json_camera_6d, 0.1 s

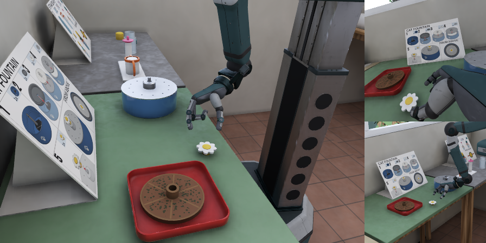R 62 11 797, -2 93 -36, -100 -3 -3, 43, tips 15 7 124, 15 86 125, 6 43 74. Camera 465, 4 -86 -50
{"arm": {"position": [0.062, 0.011, 0.797], "rotation": [0.041, -0.355, -0.934, -0.999, -0.031, -0.032], "gripper": 0.043, "thumb": [0.015, 0.007, 0.124], "index": [0.015, 0.086, 0.125], "middle": [0.006, 0.043, 0.074]}}

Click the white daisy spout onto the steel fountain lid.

{"arm": {"position": [0.064, 0.040, 0.779], "rotation": [0.073, -0.355, -0.932, -0.997, -0.004, -0.077], "gripper": 0.043, "thumb": [0.015, 0.007, 0.124], "index": [0.015, 0.086, 0.125], "middle": [0.006, 0.044, 0.073]}}
